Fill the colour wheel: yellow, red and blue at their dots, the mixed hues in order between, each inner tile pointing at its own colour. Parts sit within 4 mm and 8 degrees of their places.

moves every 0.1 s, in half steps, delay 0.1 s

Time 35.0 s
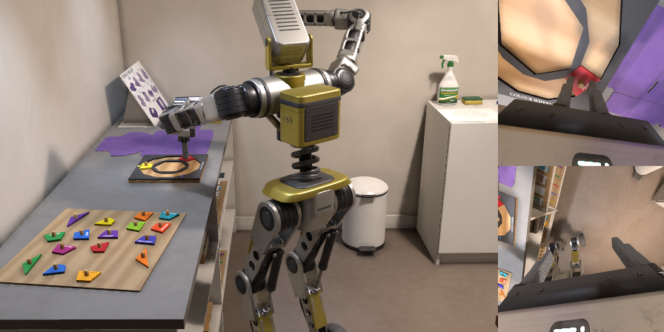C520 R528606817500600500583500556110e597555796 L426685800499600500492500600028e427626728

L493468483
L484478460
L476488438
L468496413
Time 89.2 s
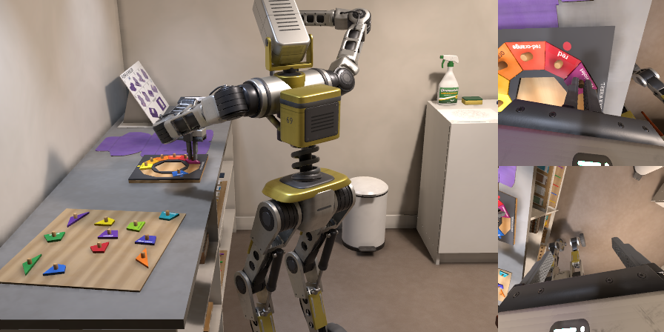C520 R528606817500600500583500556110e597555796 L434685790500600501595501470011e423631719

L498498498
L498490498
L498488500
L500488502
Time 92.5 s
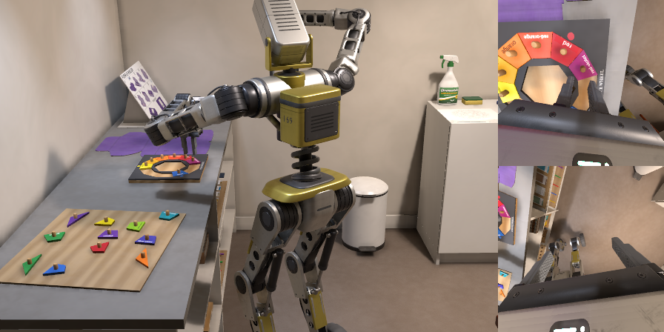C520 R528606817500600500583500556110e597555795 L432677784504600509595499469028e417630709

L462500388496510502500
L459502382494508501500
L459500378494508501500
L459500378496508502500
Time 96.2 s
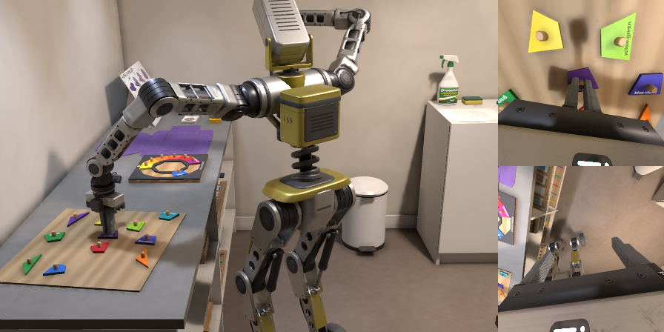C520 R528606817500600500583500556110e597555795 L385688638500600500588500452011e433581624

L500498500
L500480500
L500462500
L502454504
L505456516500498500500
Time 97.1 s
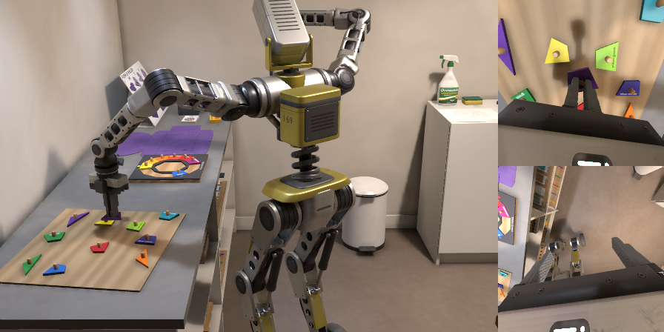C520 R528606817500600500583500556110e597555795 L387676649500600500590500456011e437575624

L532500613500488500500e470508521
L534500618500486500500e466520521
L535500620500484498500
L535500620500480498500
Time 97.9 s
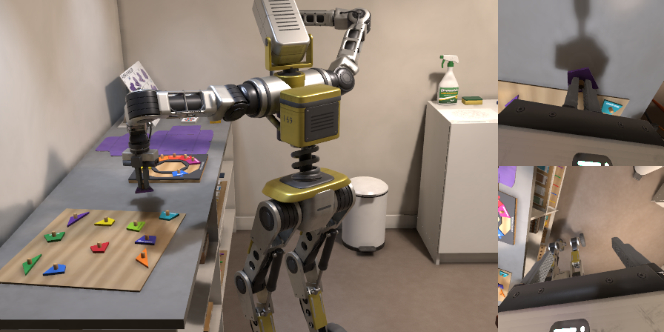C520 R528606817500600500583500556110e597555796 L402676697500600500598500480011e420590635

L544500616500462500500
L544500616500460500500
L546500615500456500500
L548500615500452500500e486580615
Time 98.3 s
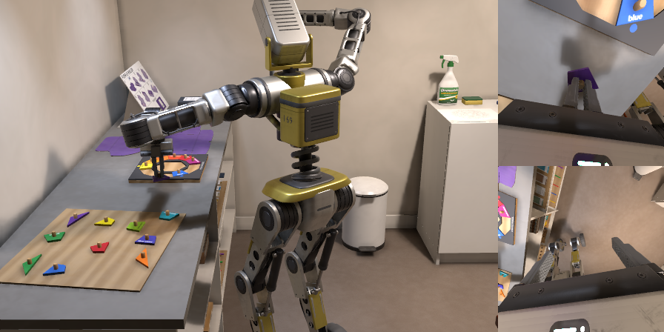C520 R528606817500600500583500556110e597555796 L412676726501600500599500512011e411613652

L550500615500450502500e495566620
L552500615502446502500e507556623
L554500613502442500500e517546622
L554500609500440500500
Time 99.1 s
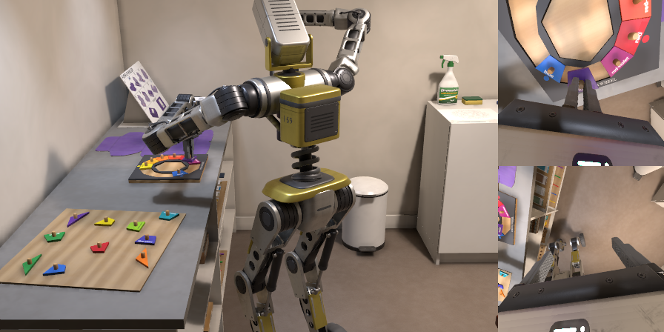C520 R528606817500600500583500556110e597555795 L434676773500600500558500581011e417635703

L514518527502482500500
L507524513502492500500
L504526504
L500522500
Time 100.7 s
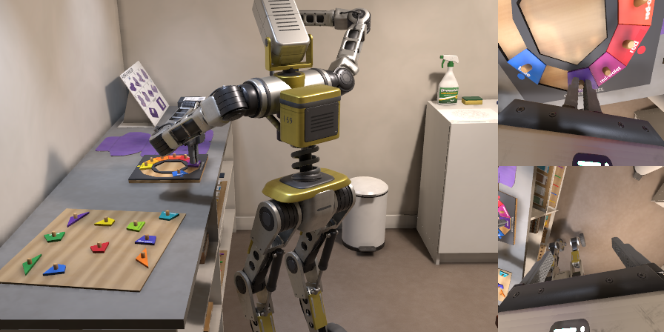C520 R528606817500600500583500556110e597555795 L436684778500600500548500588011e421639708

hold
L500504500
hold
hold
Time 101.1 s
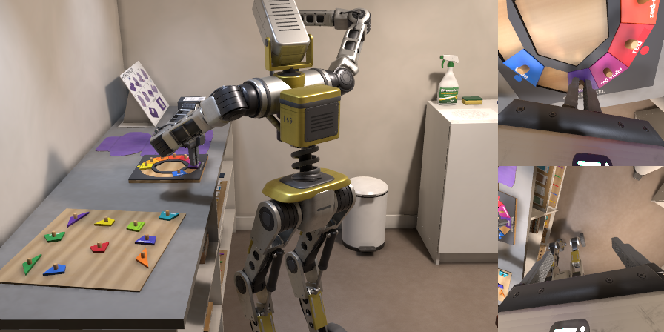C520 R528606817500600500583500556110e597555795 L437686778500600500548500588011e422639708

L500500500500500500517
hold
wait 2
L500498500
L500484500
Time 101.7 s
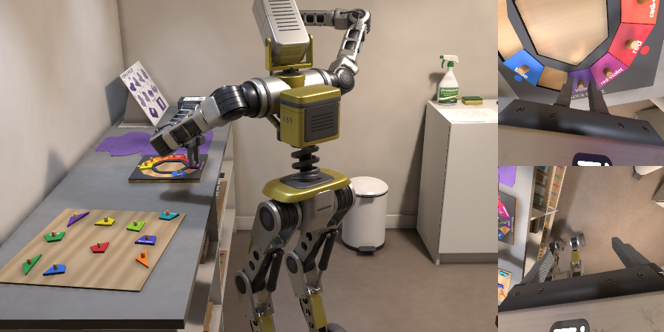C520 R528606817500600500583500556110e597555795 L437686778500600500548500588028e422639708

L498468498500502500500
L495462493500506500500
L489466487500510500500
L475478470500514500500
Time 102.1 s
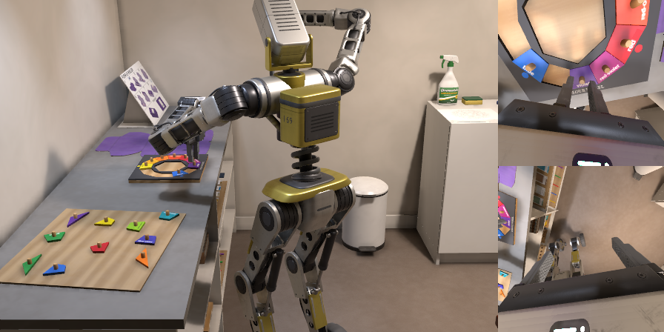C520 R528606817500600500583500556110e597555795 L436681778500600501549500587028e420637708

L460488452500520500500
L446496433500524500500
L439498416500526500500
L436500406498528500500
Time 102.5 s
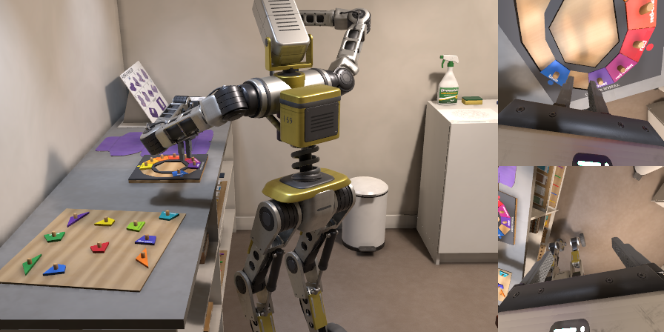C520 R528606817500600500583500556110e597555795 L428677767500600501561500579028e414634697

L437502400498528500500
L441500396500528500500
L445500393500528500500
L452500391500528500500
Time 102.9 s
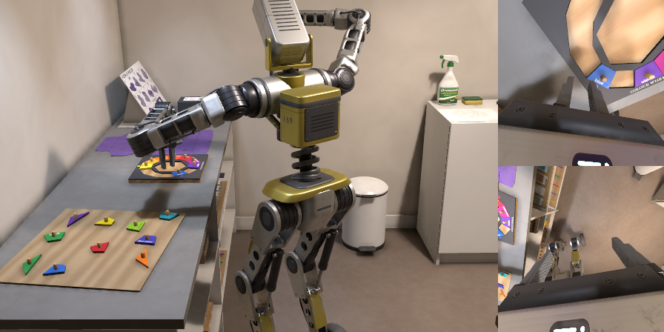C520 R528606817500600500583500556110e597555795 L414677745500600501577500564028e409627673

L458500390498528498500
L462500386498526500500
L468500383500526500500
L477500381500528500500
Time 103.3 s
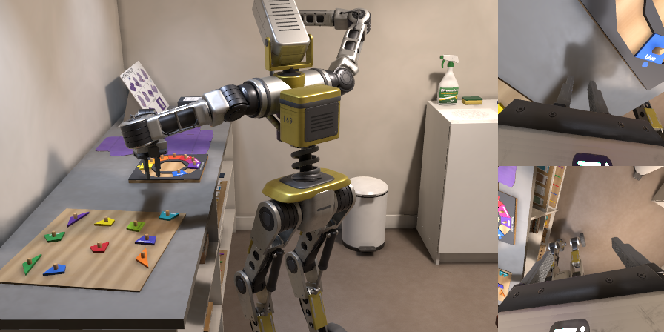C520 R528606817500600500583500556110e597555795 L405677724500600500588500548028e411611650

L483500382500528500500
L489500380498528500500
L495498379498528500500
L503498380500528500500
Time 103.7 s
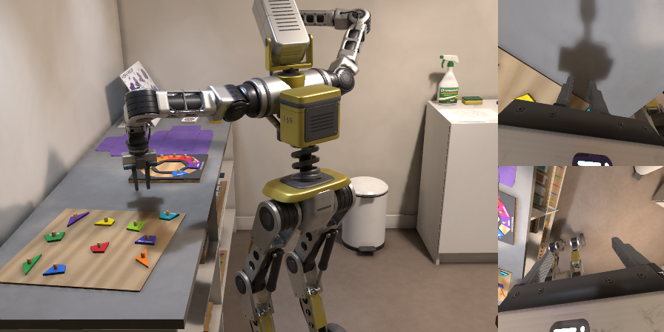C520 R528606817500600500583500556110e597555795 L400677698500600500596500529028e421586635

L509500380500528500500e559432471
L515500383500528500500e559448471
L521500383500528500500
L527502384500528500500
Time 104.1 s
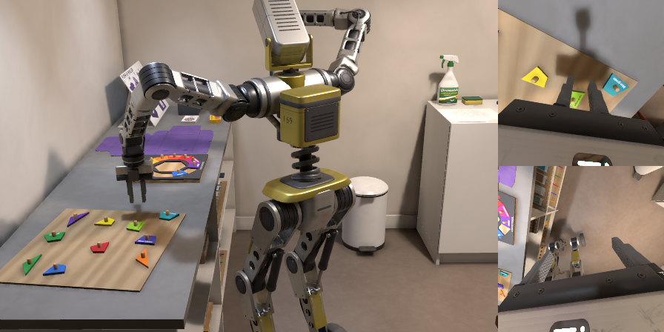C520 R528606817500600500583500556110e597555795 L402677667500600500600500505028e434570629

L532504386498528500500
L536508393498528500500
L535512403500526500500e551502470
L531516422500522500500e541510474
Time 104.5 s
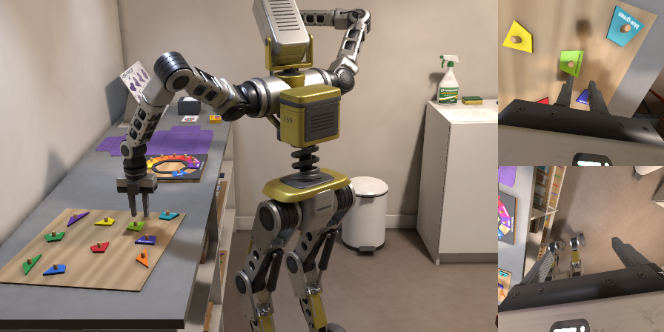C520 R528606817500600500583500556110e597555796 L409678642500600500599500485028e446564624

L525518442498518500500e526512480
L516516461498512498500e513510489
L508514479500506498500
L505510492500504500500
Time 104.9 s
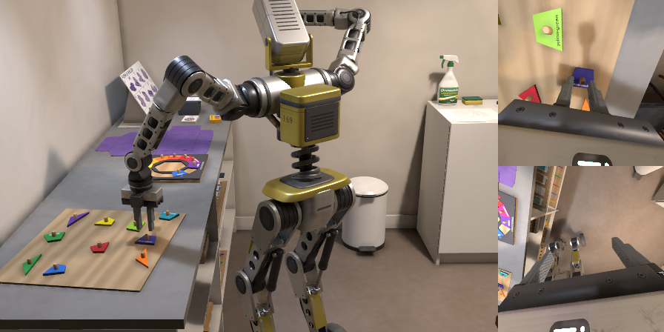C520 R528607817500600500583500556110e597555796 L415682629500600500596500472028e453566619

hold
L500500500
hold
hold
L500510500
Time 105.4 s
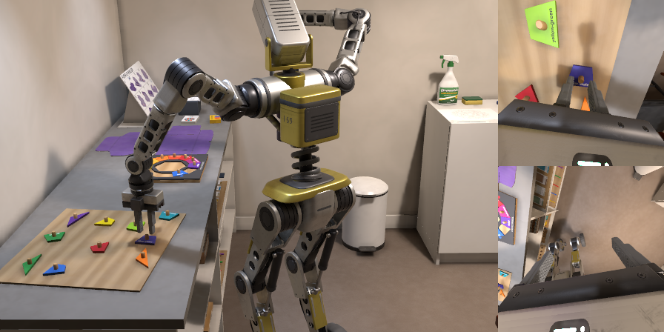C520 R528606817500600500583500556110e597555795 L415683628500600500595500470028e453567618

L500520500
L500522500
L500518498
L500512500
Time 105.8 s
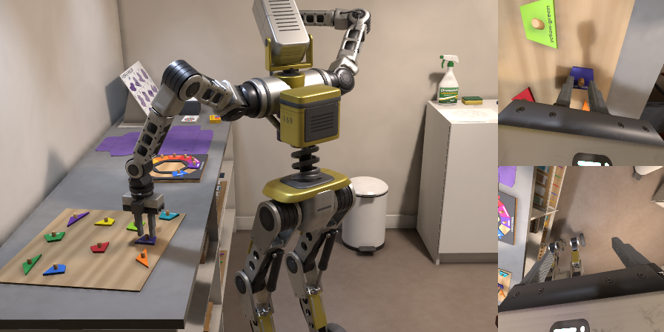C520 R528606817500600500583500556110e597555795 L415686628500600500595500470028e450569619

L500506500500498500472
hold
hold
hold
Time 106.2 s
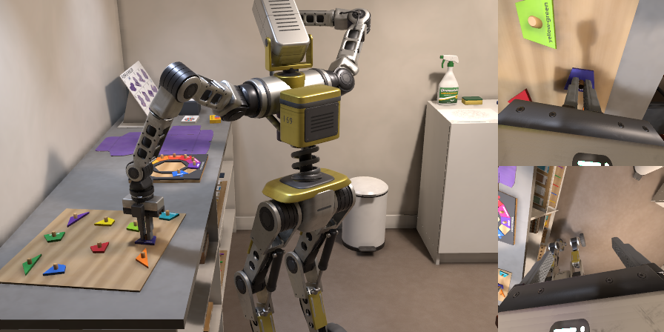C520 R528606817500600500583500556110e597555795 L415688627500600500596500471011e449570619

L500498500
L500482500
L500462502
L497454506
L493458513
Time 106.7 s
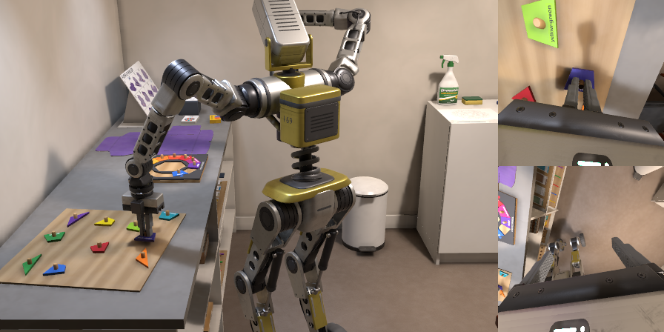C520 R528606817500600500583500556110e597555795 L415684628500600500596500471011e452567619

L485470535
L475480556
L465490581e456502518
L461496599e444512521
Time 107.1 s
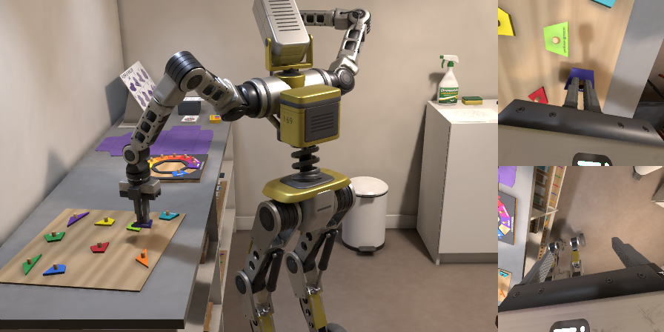C520 R528606817500600500583500556110e597555795 L413677633500600500596500471011e452563621

L462500611e438520524
L465500617500498500500e435528526
L471500622500494500500e438538524
L477500622500492500500
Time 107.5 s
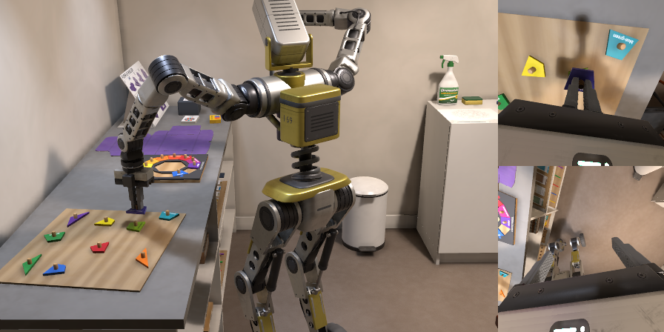C520 R528606817500600500583500556110e597555796 L403676659501600500596499471011e438567626

L485500623500488502500
L493500624500482502500
L501500625502478500500
L507500623502474500500
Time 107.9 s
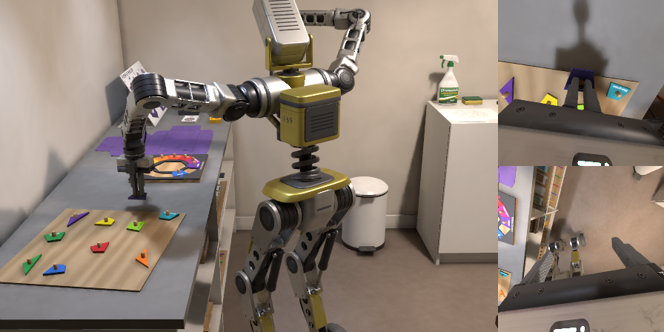C520 R528606817500600500583500556110e597555796 L400676687500600499598500480011e424581633

L517500622500470500500
L525500621500468500500
L533500620502464500500
L541500618500460502500e473600596
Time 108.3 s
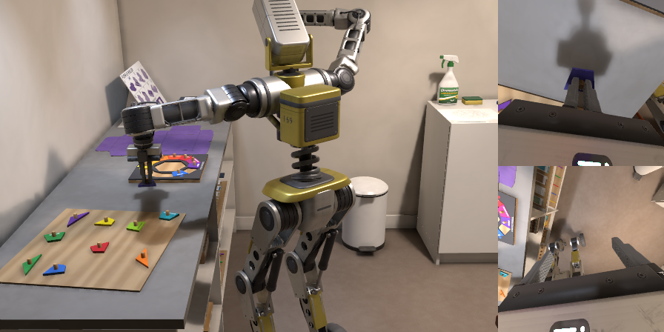C520 R528606817500600500583500556110e597555795 L403676710501600499600499499011e413605644

L550500615500456502500e484590609
L554500613500452500500e494576612
L562500608500446500500
L567500604500444500500
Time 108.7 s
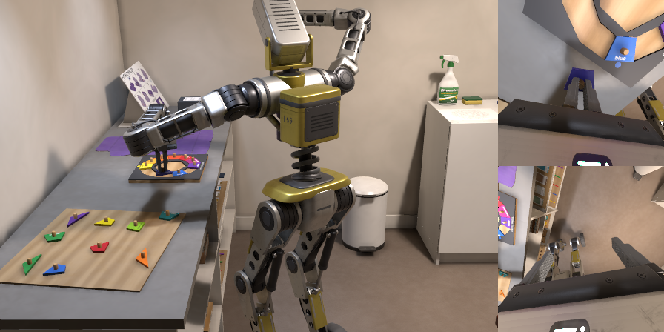C520 R528606817500600500583500556110e597555795 L412676736500600500595500530011e410625668

L566502592502446500500
L559502580502450500500
L547504560502460500500e518514566
L534510541500470500500e510500543
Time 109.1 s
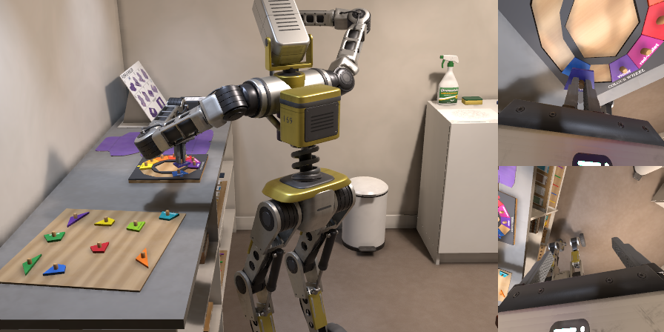C520 R528606817500600500583500556110e597555795 L428676760500600500572500570011e414635691

L520518522500482500500e506502521
L509524509500492500500
L502526502
L500522500
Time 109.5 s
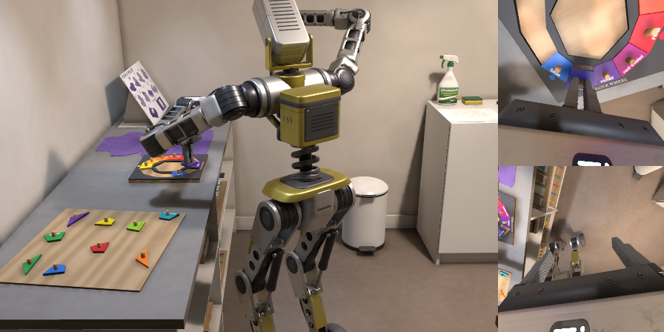C520 R528607817500600500583500556110e597555796 L433680766500600500560501580011e416636697

L500514500
hold
hold
hold
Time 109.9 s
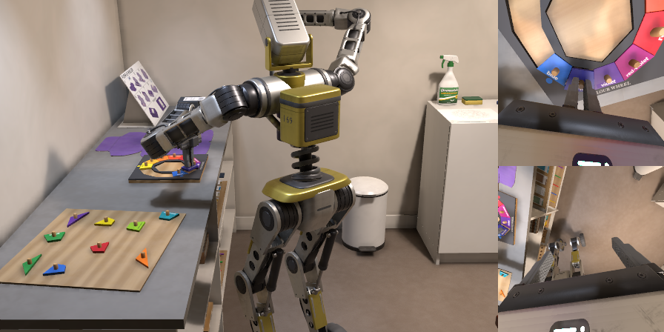C520 R528606817500600500583500556110e597555796 L433683766500600500560500580011e416637697

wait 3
L500502500
L500506498
L500512498
L500514500
L500512502
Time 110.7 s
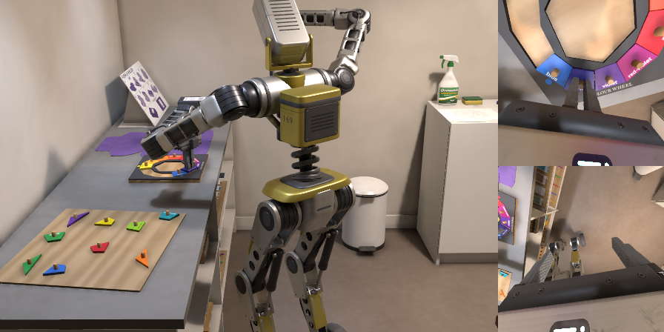C520 R528606817500600500583500556110e597555796 L433685766500600500560500580011e416638697

hold
L500502500
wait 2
L500502500500500500517
hold
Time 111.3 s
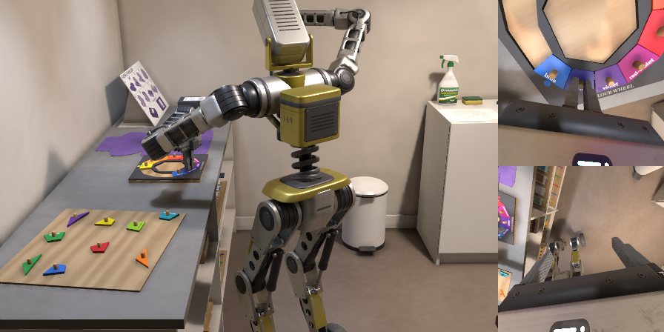C520 R528606817500600500583500556110e597555796 L433686766500600500560500580011e417638696

hold
hold
L500490500
L500474500
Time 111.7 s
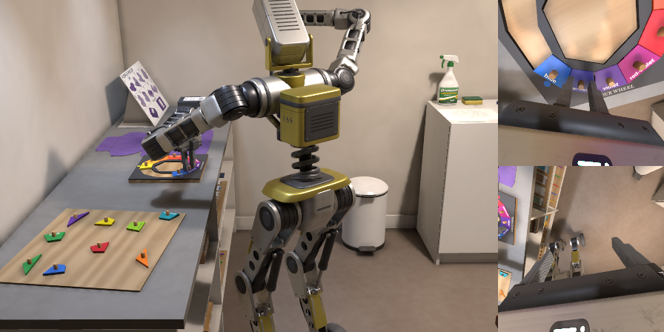C520 R528606817500600500583500556110e597555796 L433686766500600500560500580028e417638696

L498464496
L497464490
L495472471
L489482449
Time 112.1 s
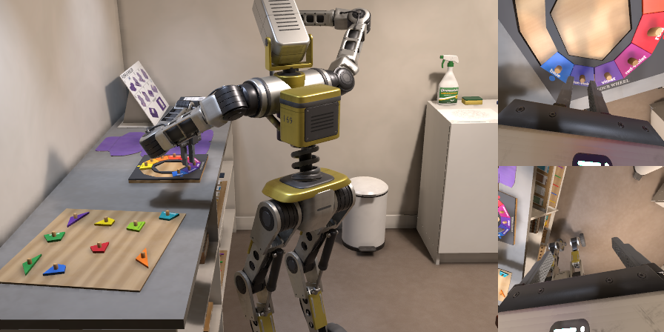C520 R528606817500600500583500556110e597555796 L433680765500600500560500580028e415636696

L485492424500498500500
L481498402500496500500
L480500388498490500500
L481500382498484498500
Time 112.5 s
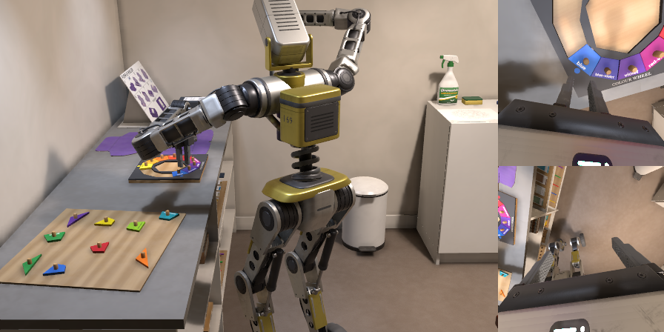C520 R528606817500600500583500556110e597555796 L429677749499600500559500581028e411632680

L483500380500476498500
L487500378500470500500
L489500377498462500500
L489500377498454500500
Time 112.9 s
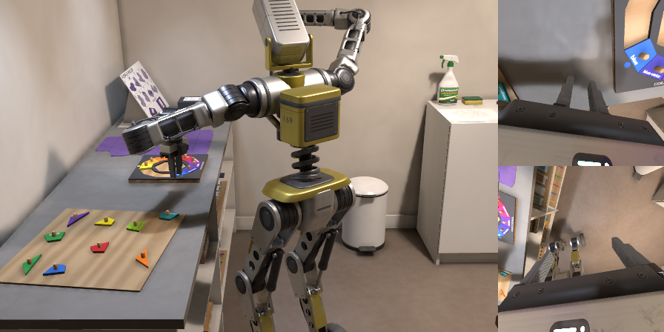C520 R528606817500600500583500556110e597555796 L426677722500600500544500590028e411616652

L491502377500448500500
L495502377500442500500e563350447
L497504381500438500500
L498508389500436500500
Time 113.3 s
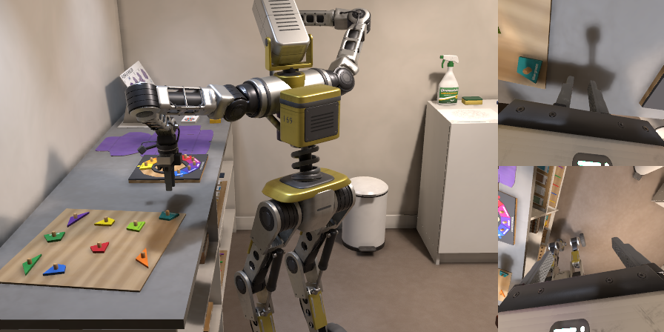C520 R528607817500600500583500556110e597555796 L424678695500600500506500600028e422582635

L501512404500442500500
L503516424500452500500
L501518446500466500500
L501518468500480500500
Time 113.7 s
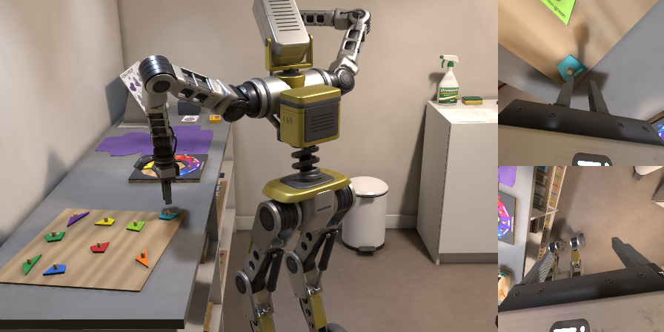C520 R528606817500600500583500556110e597556795 L425680675500600500467500594028e433567632

L501512484498490500500
hold
hold
hold
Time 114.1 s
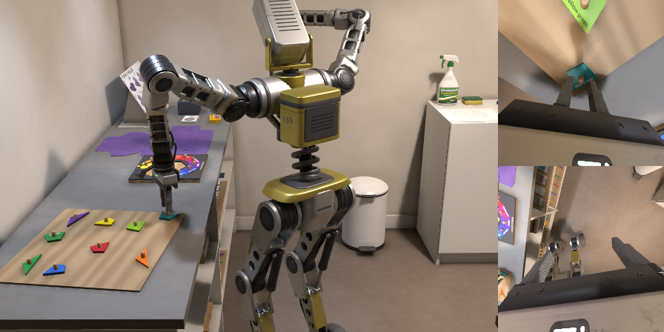C520 R528606817500600500583500556110e597556795 L425683669500600500453500588028e433567631

hold
hold
L500510500
L500520500
L500522500
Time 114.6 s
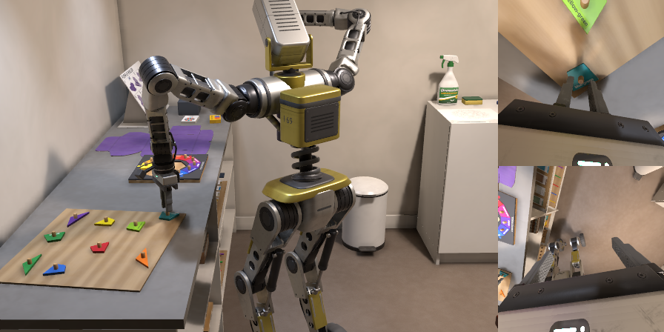C520 R528606817500600500583500556110e597556795 L425684669500600500454500589028e433568631

L500518500
L500512500
L498506500500500500472
hold
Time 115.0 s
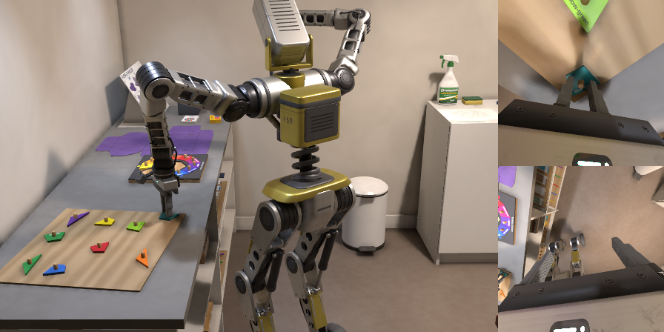C520 R528606817500600500583500556110e597556795 L425688669500600500454500589024e430572631

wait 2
L500498500
L500482500
L502464500
L502456504500504500500
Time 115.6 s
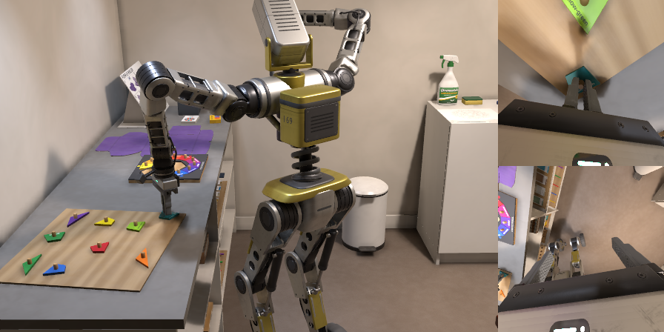C520 R528606817500600500583500556110e597556795 L425686669500600500454500589011e431570631

L499456510500512500500
L496468520500524500500
L495482532500538500500
L492492545500550500500
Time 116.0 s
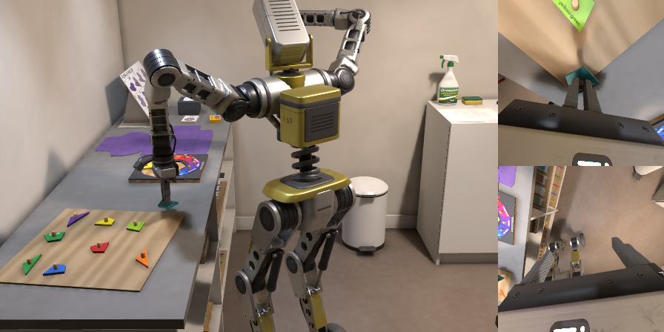C520 R528606817500600500583500556110e597556795 L424677671500600500463500593011e436563632

L491496557502556500500
L490498563502558500500
L490500563500558500500
L488500565500558500500
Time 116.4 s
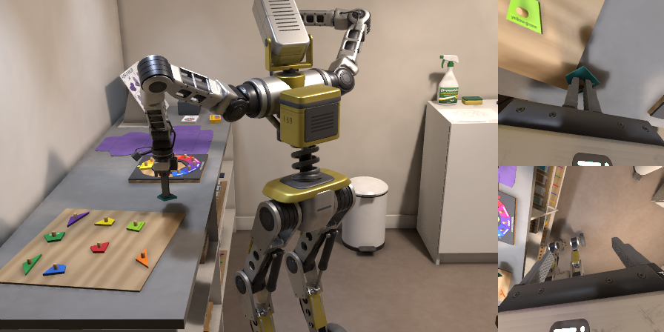C520 R528606817500600500583500556110e597556795 L423676683500600500504500600011e429569634

L488500565500560500500
L490500565502560500500
L490500565502558500500
L490500565500558502500
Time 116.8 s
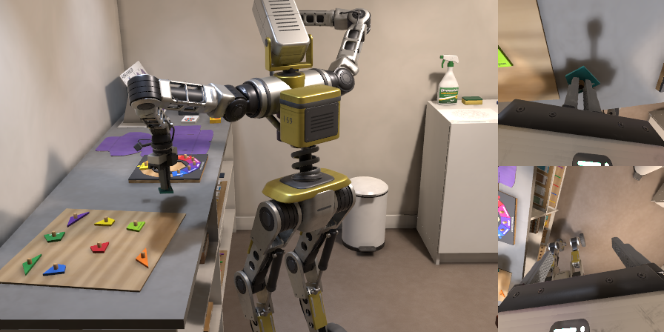C520 R528606817500600500583500556110e597556795 L420676698500600500548500588011e421582637

L490500565500560502500
L490500565500560500500
L488500565500560500500
L490500565500560500500
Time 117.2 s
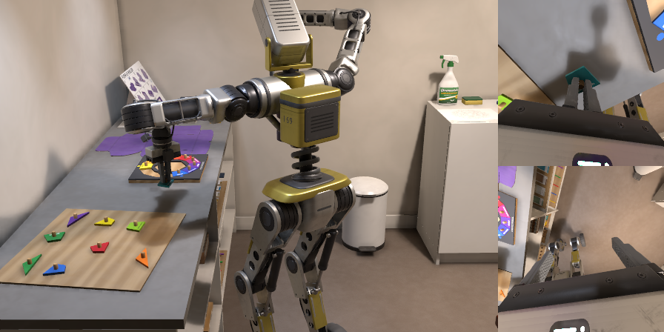C520 R528606817500600500583500556110e597556795 L418676712500600500582500558011e414603643

L490500565502558500500
L490500565502558500500
L490500565500560502500
L490500565500560502500
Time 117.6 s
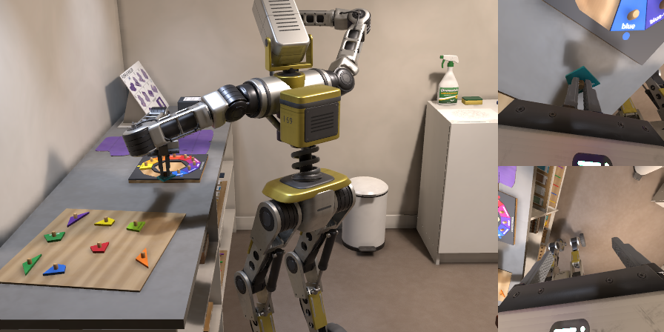C520 R528606817500600500583500556110e597556795 L416676727501600500599499516011e412622655

L490500565500560500500
L490500565500560500500
L490500563500560502500
L491502559502556500500
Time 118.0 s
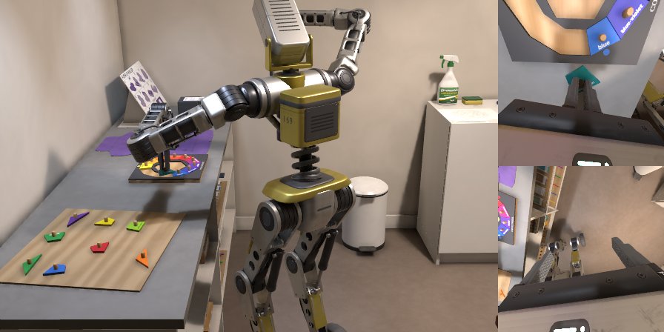C520 R528606817500600500583500556110e597556795 L413676741500600500595500470011e411630670

L491502551502550500500
L494504540502540500500
L497510528500530500500
L497518516500518500500
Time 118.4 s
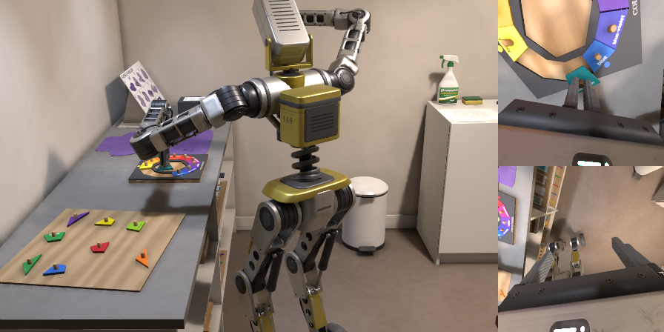C520 R528606817500600500583500556110e597555795 L412677753500600500578500437011e411632681

L497524508500508500500
L500526502
L502522500
L500512498
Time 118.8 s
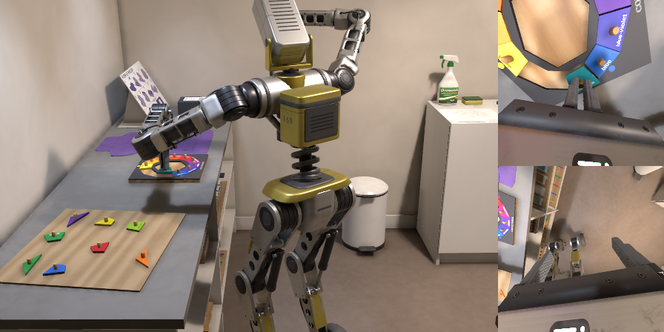C520 R528606817500600500583500556110e597556795 L411681755500600500572500430011e412633684

L500504498
hold
hold
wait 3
L498502502500506500500
